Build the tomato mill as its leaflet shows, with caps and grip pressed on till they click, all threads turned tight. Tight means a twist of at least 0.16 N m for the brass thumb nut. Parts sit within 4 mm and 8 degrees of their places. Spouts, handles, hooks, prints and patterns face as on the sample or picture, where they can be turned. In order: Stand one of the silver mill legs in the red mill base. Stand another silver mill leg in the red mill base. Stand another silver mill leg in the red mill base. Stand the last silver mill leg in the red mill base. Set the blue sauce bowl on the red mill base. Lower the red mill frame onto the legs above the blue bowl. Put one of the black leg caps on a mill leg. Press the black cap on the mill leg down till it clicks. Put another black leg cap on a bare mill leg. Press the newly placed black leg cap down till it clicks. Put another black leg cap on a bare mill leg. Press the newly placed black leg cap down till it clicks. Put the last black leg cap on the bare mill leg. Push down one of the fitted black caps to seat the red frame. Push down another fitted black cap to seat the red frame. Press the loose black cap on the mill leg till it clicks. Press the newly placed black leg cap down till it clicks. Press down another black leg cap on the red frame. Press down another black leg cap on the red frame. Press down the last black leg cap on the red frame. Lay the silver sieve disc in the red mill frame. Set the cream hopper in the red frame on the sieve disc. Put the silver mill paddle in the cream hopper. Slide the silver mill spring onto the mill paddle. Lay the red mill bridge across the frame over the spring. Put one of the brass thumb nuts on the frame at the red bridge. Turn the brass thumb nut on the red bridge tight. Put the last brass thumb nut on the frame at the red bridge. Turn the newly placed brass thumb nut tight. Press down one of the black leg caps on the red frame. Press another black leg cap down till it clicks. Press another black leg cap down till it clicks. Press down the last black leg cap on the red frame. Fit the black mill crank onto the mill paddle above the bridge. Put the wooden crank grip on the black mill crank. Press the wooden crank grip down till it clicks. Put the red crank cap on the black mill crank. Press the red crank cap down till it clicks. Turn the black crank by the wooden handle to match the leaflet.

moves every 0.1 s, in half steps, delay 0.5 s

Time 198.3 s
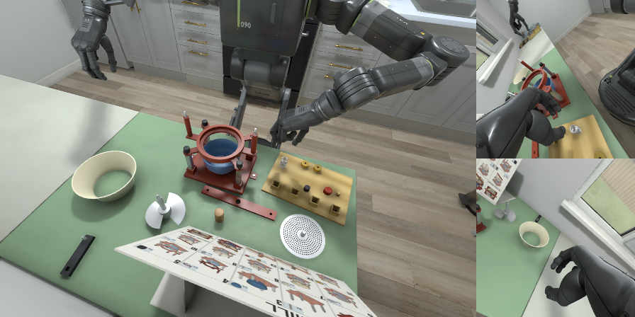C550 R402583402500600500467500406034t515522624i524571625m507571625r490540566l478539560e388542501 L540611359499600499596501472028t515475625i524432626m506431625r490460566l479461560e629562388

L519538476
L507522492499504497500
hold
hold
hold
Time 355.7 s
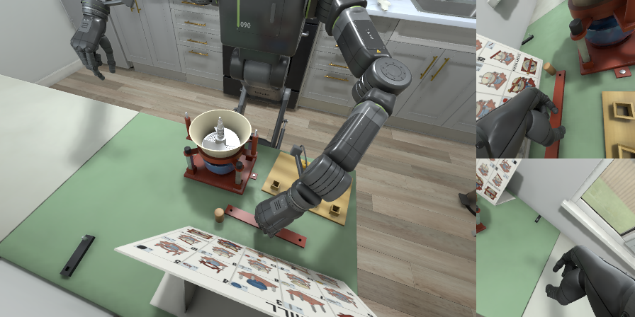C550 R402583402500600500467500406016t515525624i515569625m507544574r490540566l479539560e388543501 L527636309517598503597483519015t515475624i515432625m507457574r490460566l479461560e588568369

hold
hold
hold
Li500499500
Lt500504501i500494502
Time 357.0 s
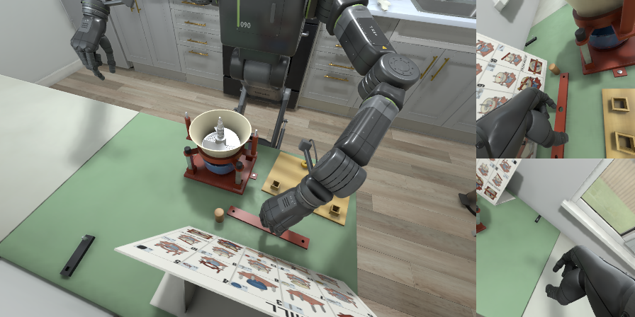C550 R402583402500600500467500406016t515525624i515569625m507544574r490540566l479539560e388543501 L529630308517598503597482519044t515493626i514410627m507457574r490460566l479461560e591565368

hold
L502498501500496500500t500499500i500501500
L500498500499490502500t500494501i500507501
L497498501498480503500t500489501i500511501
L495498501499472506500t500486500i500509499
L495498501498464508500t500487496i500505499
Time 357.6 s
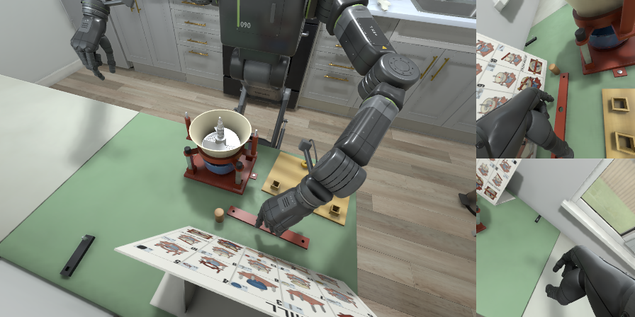C550 R402583402500600500467500406016t515525624i515569625m507544574r490540566l479539560e388543501 L529630308517598503597482519070t515512623i515396624m507457574r490460566l479461560e591565368

L493498500498462508500t500488489i500506491e525492506
L494498499496460507500t501488484i500510484
L491498499496460507500t501491486i501511483
L493500500496460507500t500493492i501509489
L495500501496460507500t500496497i501503496
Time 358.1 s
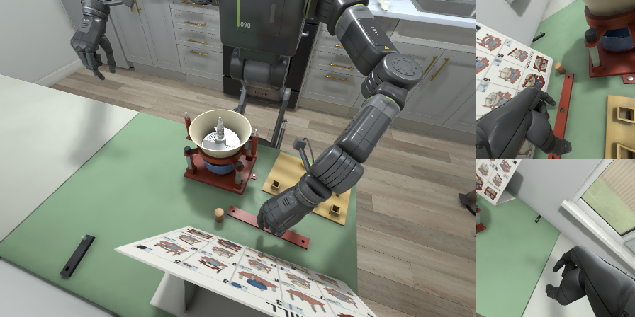C550 R402583402500600500467500406016t515525624i515569625m507544574r490540566l479539560e388543501 L528630308514599505593485533051t515499624i515410626m507457574r490460566l479461560e593565369

L495502501495460504500t500496499i500503499
L495502501495460504500t500498499i500502499
L493502500494460506500t500496499i500504499m500500498r500500498l500500498
L495506501494460506500t500501500i500501500m499500500r501500500l500500501
L495510501494462506500t500498500i500502500r500500499l500500499
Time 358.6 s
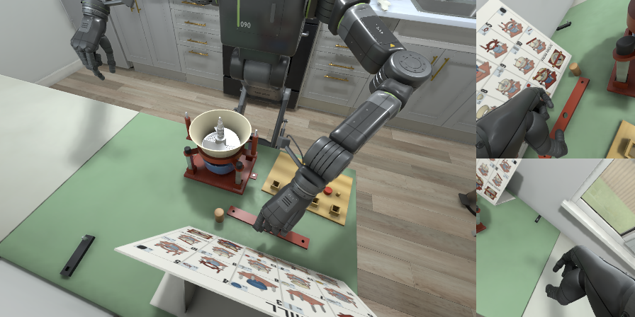C550 R402583402500600500467500406016t515525624i515569625m507544574r490540566l479539560e388543501 L526630307507600505578491562028t516483607i516424608m507457574r490460566l479461560e598564370

L495514501495466504500t501500501i500499501r500500501l500500501
L496518502496474502500t500499500i500502500e491510499
L499520502497484501500i500499500
L502516501
hold
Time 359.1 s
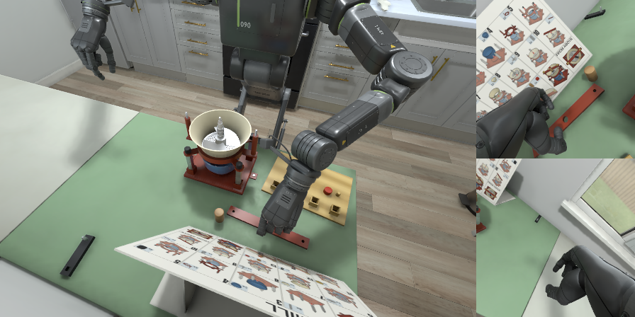C550 R402583402500600500467500406016t515525624i515569625m507544574r490540566l479539560e388543501 L524631307502600502554497584023t516480606i517427607m506457573r490460565l479461559e600565371

L502500501
hold
hold
L501512503
L501524503
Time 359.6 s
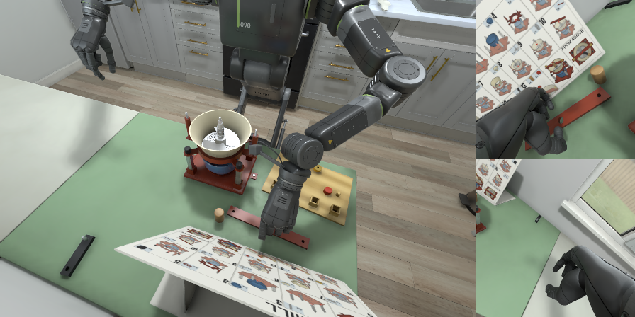C550 R402583402500600500467500406016t515525624i515569625m507544574r490540566l479539560e388543501 L523636307500600500540500592022t516479606i517427607m506457574r490460566l478461560e598567371

L501534503
L502530501
L502520501
hold
Li500500501
hold
Lt501501500
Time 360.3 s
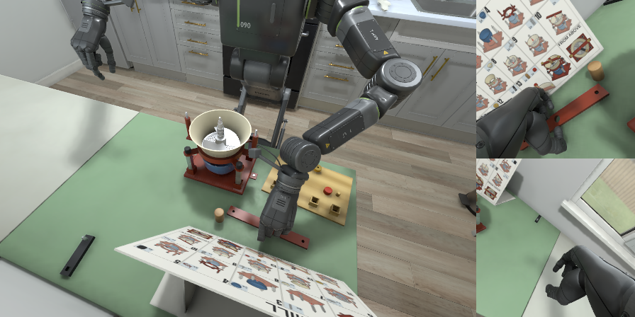C550 R402583402500600500467500406016t515525624i515569625m507544574r490540566l479539560e388543501 L523640307500600500540500591022t516479606i517426607m506457574r490460566l478461560e597570371

Lt501495500i500504501
hold
L503500502i500505500
Li500505500
Lt500499500i500505500
Lt500499500
Li500499500
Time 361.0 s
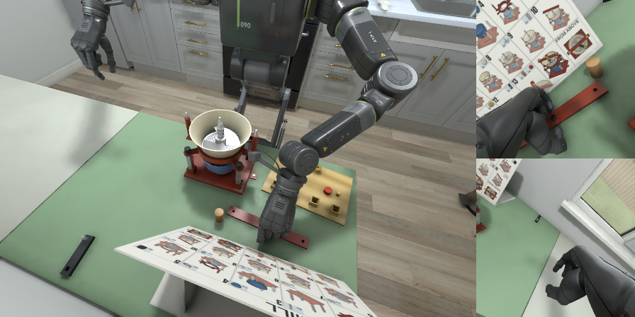C550 R402583402500600500467500406016t515525624i515569625m507544574r490540566l479539560e388543501 L523642307500600500540500591022t517479606i517427607m506457574r490460566l478461560e596571372

Lt500497499i501504499m501500499r500500499l501500499
Lt501492497i502509497m501500497r500500497l501500497
Lt501488495i502513494
Li502512495m500500497r500500497
Lt501486495i502514494m500500497r500500497l501500497
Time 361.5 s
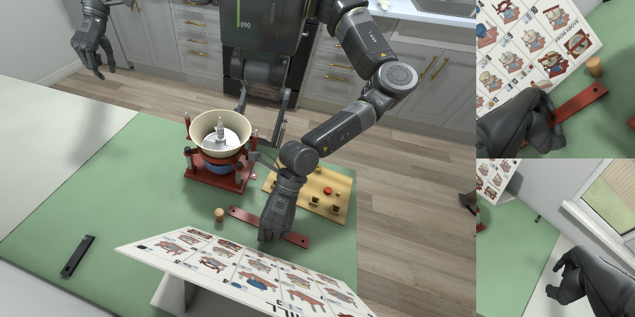C550 R402583402500600500467500406016t515525624i515569625m507544574r490540566l479539560e388543501 L523642308500600500540500591014t517474606i517433607m506457574r490460566l478461560e596571372

Lm500500497
Lm500500497r500500497
Lm500500497r500500497l500500498
hold
L502492501m500500497r500499497l500499498
L502482501
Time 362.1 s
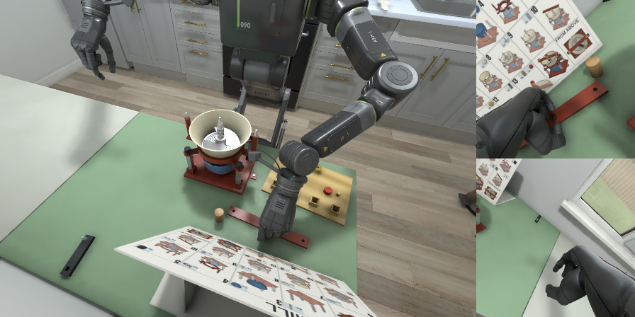C550 R402583402500600500467500406016t515525624i515569625m507544574r490540566l479539560e388543501 L523642308500600500540500591012t517473606i518434607m507457569r490460562l479461556e596571372

L503472499
L501470498m500499498r500499499l500499499
L502478501
hold
L502494501m500499500r499499499l500499499
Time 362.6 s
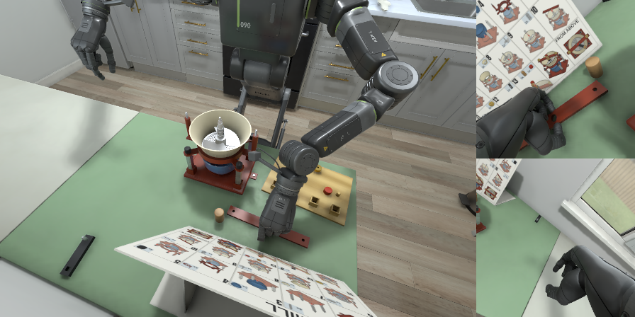C550 R402583402500600500467500406016t515525624i515569625m507544574r490540566l479539560e388543501 L523642308500600500540500591012t517473607i517435608m507457565r490460558l479460553e597571372

hold
hold
hold
L502482501
L501462503
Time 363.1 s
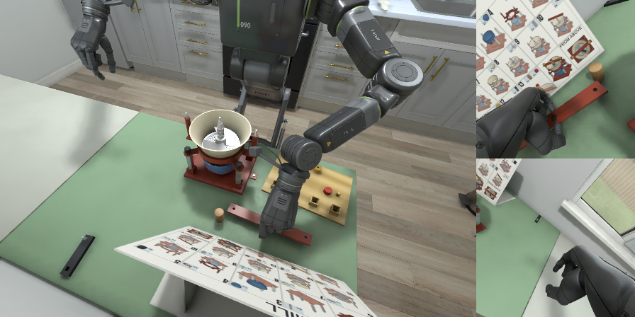C550 R402583402500600500467500406016t515525624i515569625m507544574r490540566l479539560e388543501 L523638308500600500540500591013t517473607i517435608m507456563r490459557l479459551e598569371

L498436508e510468495
L492418516e513460494
L486398527500498500500e511456493
L479390534e510454492
L477384538502498501500e503452490
L477384538502496501500e499450490
L476382539
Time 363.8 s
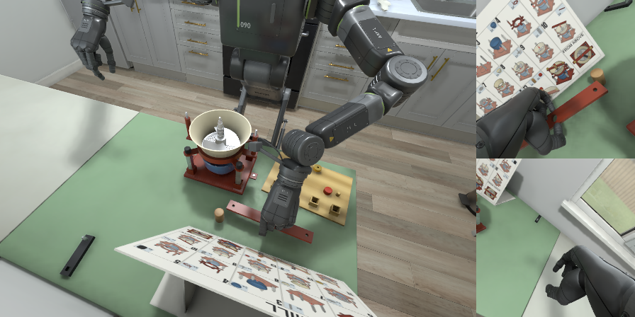C550 R402583402500600500467500406016t515525624i515569625m507544574r490540566l479539560e388543501 L523632308500600500540500591013t517473607i517435608m507455563r490458556l478458551e599566371

L472386546
L463398557503498499500
L455418571503496499500
L443446587502496501500
L438470598500496500500e452480487
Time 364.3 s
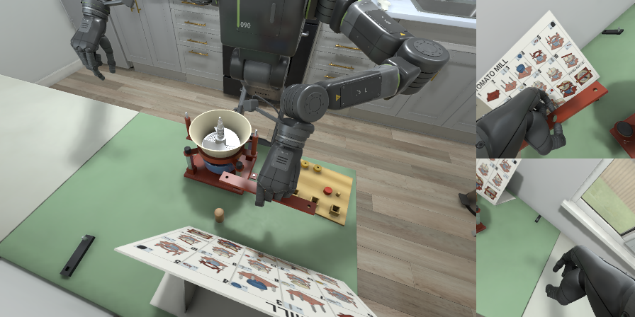C550 R402583402500600500467500406016t515525624i515569625m507544574r490540566l479539560e388543501 L518606315499600500539500592013t517473607i517435608m507455563r490458556l478458551e601555369

L436488602e440486487
L436494602500498500500e433488488
L438500598502498501500e429496490
L445504588502496501500e430500493
L462512563e446506496
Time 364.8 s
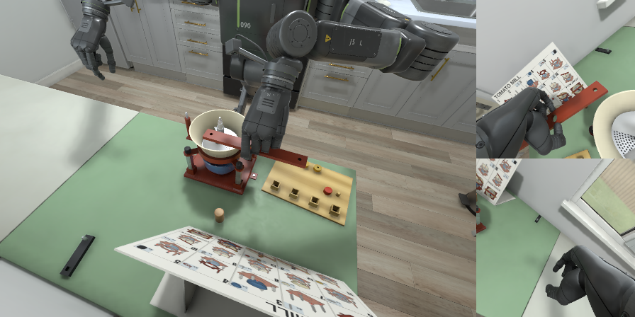C550 R402583402500600500467500406016t515525624i515569625m507544574r490540566l479539560e388543501 L508585330499600501536499593013t517473607i517435608m507455563r490458556l478458551e595546367

L480522537e469512498
L494518513e488510500
hold
hold
hold
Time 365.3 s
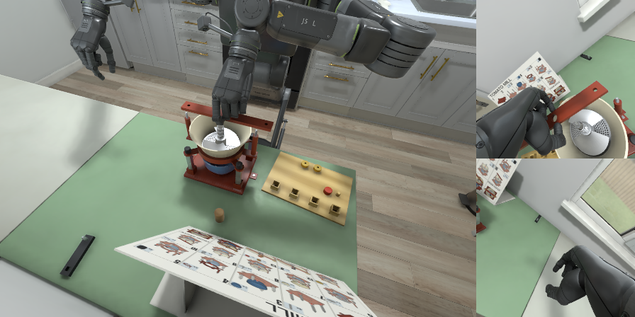C550 R402583402500600500467500406016t515525624i515569625m507544574r490540566l479539560e388543501 L493584354499600501534499594013t517473607i517435608m507455563r490458556l478458551e580544364

hold
L501506503502502501500
L502514504
L503518502
L502514501
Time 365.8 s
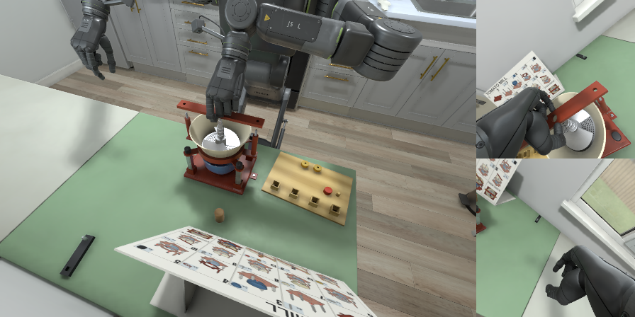C550 R402583402500600500467500405016t515525624i515569625m507544574r490540566l479539560e388542501 L490587358499600501533499594013t518473607i517435608m507455563r490458556l478458551e576546364

L502508501
hold
hold
hold
L504502500497500501500
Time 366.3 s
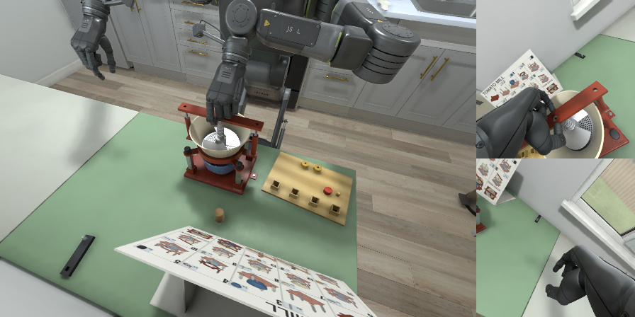C550 R402583402500600500467500406016t515525624i515569625m507544574r490540566l479539560e388543501 L490590358499600502534498594013t518473607i517435608m507455563r490458556l478458551e577547364

L504508500
L503512499
L502510501
L502506501
hold
hold
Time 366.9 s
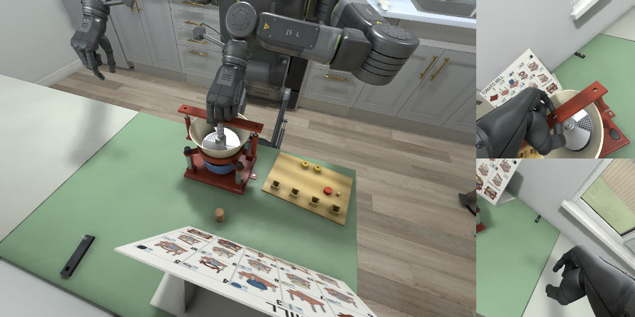C550 R402583402500600500467500406016t515525624i515569625m507544574r490540566l479539560e388543501 L490591358499600501534499594013t518473607i517435608m507455563r490458556l478458551e577548364

hold
L503502499
L503508499
hold
L502502501
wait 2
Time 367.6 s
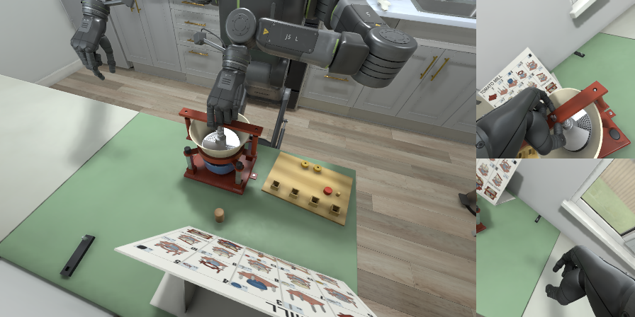C550 R402583402500600500467500406016t515525624i515569625m507544574r490540566l479539560e388543501 L490594358499600501534499594013t518473607i517435608m507455563r490458556l478458551e577550364

hold
L503500502
L503504502
L502508501
L502508501
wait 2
